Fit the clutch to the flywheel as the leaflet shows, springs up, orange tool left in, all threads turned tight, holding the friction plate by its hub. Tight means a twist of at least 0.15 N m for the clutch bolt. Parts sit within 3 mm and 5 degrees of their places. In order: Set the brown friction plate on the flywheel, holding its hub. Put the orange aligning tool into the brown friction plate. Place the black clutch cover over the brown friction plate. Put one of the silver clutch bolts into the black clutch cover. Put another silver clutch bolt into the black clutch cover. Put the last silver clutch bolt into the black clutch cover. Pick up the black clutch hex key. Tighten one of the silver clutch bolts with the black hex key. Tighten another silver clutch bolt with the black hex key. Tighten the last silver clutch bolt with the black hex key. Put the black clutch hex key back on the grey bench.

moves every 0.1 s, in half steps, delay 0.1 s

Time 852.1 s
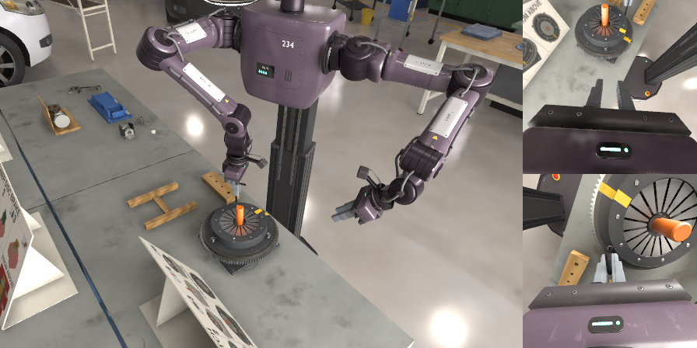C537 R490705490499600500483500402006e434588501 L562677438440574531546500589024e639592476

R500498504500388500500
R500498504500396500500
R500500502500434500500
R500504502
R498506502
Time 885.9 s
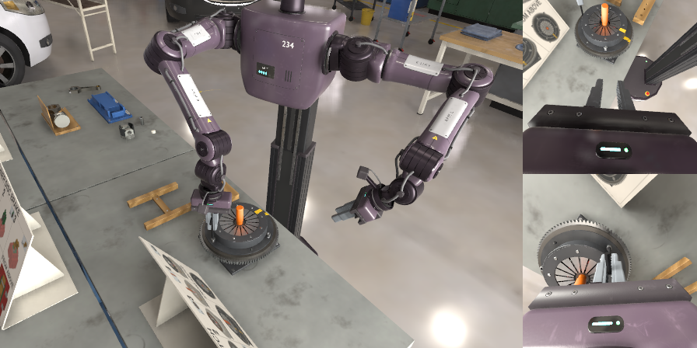C537 R474705449499600500400499496006e440589498 L562677438441574531546500589024e639592476

R500498502500388500500e502504498
R500498502500386500500e502504498
R500498502500386500500e508500497
R500498504500388500500e508498497
R500498504500388500500e504502498
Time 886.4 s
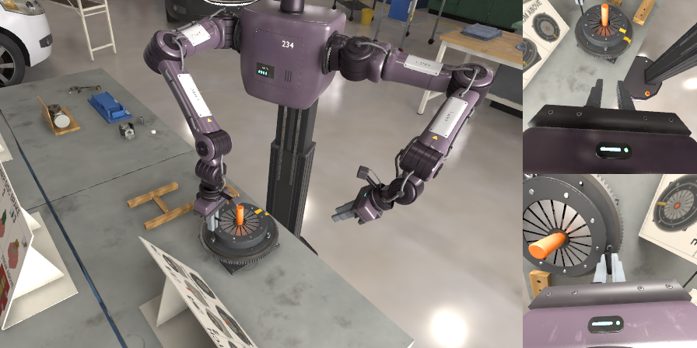C537 R474705449499600500458499409006e440589498 L562677438440574531546500589024e639592476

R498500504500394500500
R498500504500436500500
R500502502500478500500
R500506502
R500506502
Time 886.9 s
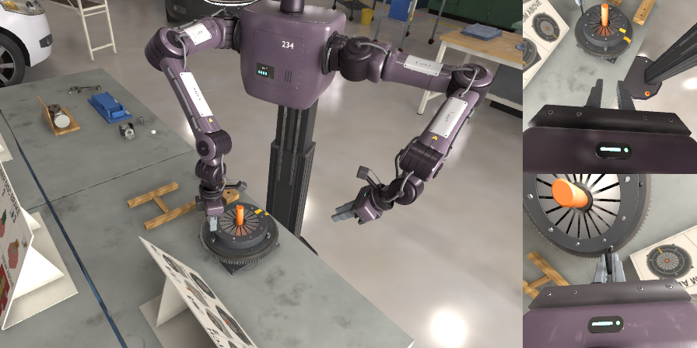C537 R474706449500600500529500404006e442587497 L562677438441574531546500589024e639592476

hold
R500502504
R500500504
hold
R500498504500508500500
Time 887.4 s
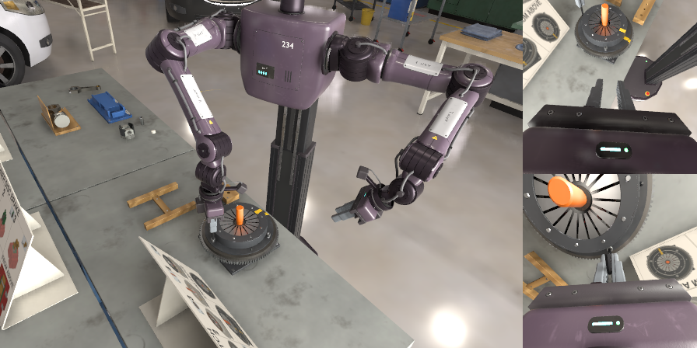C537 R474707449499600500529500404006e442588497 L562677438441574531546500589024e639592476

R500498504500550500500
R500498504500592498500
R500498502500610498500
R500498502500614498500
R500498504498614500500
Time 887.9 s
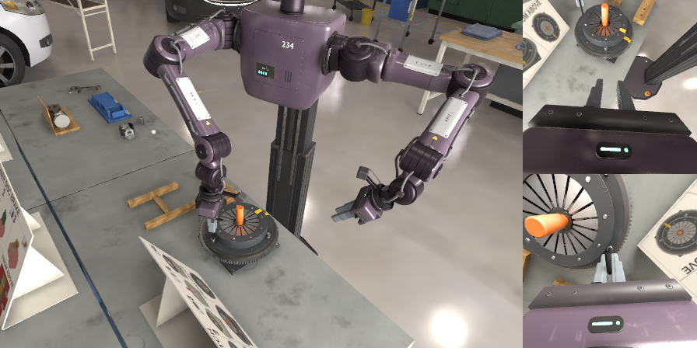C537 R474707449499600500470500405006e439593498 L562677438441574531546500589024e639592476

R500498504498614500500
R500498502500614500500
R500500502500616498500
R500500504498614500500
R500500504498614500500
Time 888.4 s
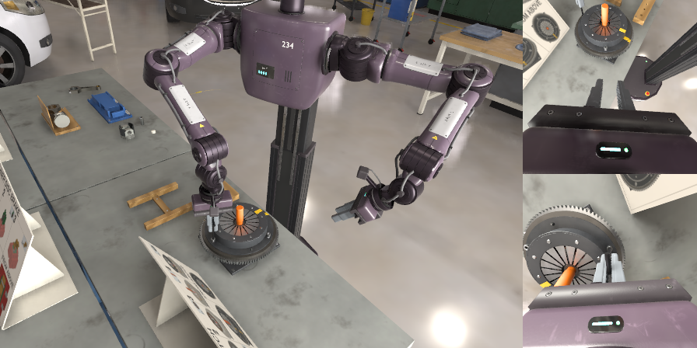C537 R474707449500600501401500484006e435603502 L562677438440574531546500589024e639592476

R498500502500614498500
R498500502500614498500
R500500504500614500500
R500500504500616500500e504516502
R500500504500616500500e506506499
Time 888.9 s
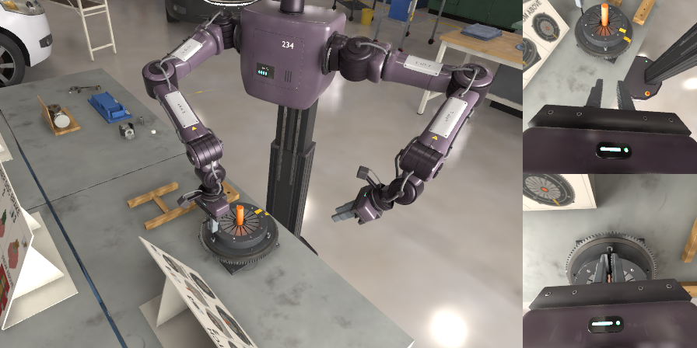C537 R474707449500600500433500574006e433612505 L562677438441574531546500589024e639592476

R500500504500614500500e506500497
R500500504500614500500e506504497
R500500504500614500500e506500495
R500500504500614500500e506496495
R500498504500614500500e506504497
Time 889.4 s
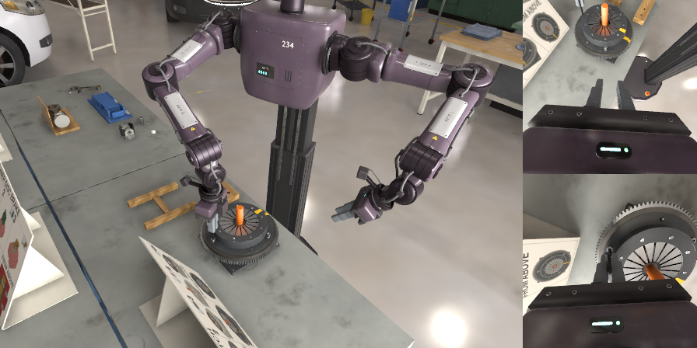C537 R474707449500600500537500593006e433613506 L562677438441574531546500589024e639592476

R500498504500616500500e506502497
R498498504500614498500e504500496
R500498504500614498500e506502497
R500498504500606500500
R500492504500556500500e504496494
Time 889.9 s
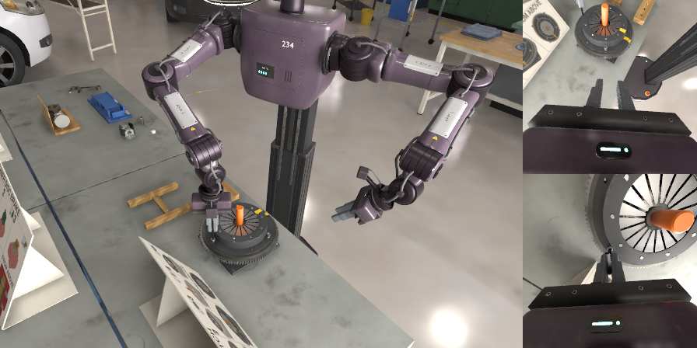C537 R474707449500600499600500498006e433613506 L562677438441574531546500589024e639592476

R500486504500498500500e503474488
R500488504500442500500e505470486
R500494502500404500500e507470487
R498498502500390500500
R498498502500388500500
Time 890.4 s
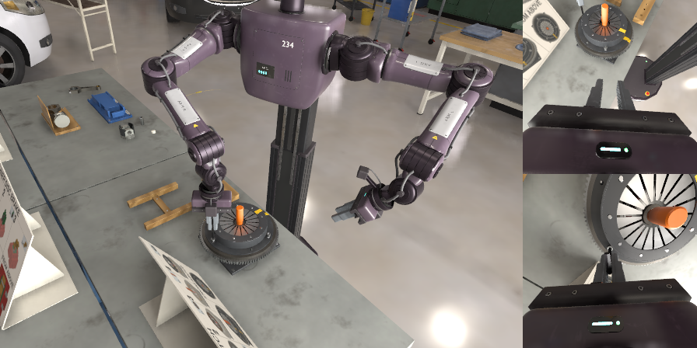C537 R474705449500600499599500514006e433608504 L562677438441574531546500589024e639592476

R498498504500388500500
R498498504500388500500
R500498504500386500500
R502498502500386500500
R500498502500388500500
